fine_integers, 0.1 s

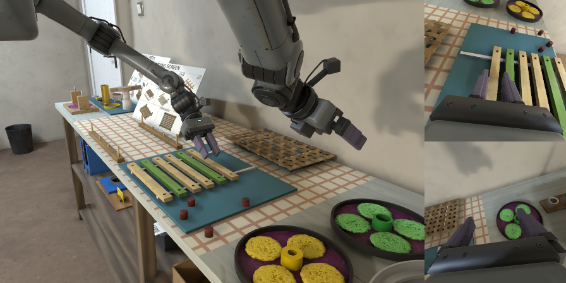R 600 -396 209, 82 -6 -57, -8 -100 0, 94. L 508 -18 58, 5 -79 -61, -100 -6 0, 31. Base. Camera 50 -813 418, 48 81 -33, 86 -50 0
59959,-39568,20879,27564,-1118,14340,9400,50821,-1819,5806,17271,-16300,8523,3111,0,0,0

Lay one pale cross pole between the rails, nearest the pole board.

59946,-39582,20879,27564,-1116,14339,9400,50759,-1911,4013,17398,-16312,8564,3111,2,-5,-1
